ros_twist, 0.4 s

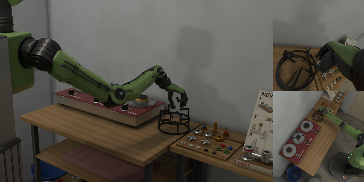R 619 -552 944, 8 -11 -99, 58 -80 14, 22, tips 15 28 124, 23 66 125, 6 65 125, -10 40 66. Base. Camera -1048 -1026 1559, 88 37 -30, 39 -92 2

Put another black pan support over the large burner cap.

twist: {linear: {x: 0.002, y: -0.004, z: -0.064}, angular: {x: -0.01, y: -0.01, z: 0.05}}
gripper: {position: 0.016}
thumb: {thumb_x: 0.000, thumb_y: 0.009, thumb_z: 0.001}
index: {index_x: 0.000, index_y: -0.010, index_z: 0.000}
middle: {middle_x: 0.000, middle_y: -0.010, middle_z: 0.000}
ring: {ring_x: 0.000, ring_y: 0.000, ring_z: 0.000}
cmd_vel: {linear: {x: 0.000, y: 0.000}, angular: {z: 0.000}}
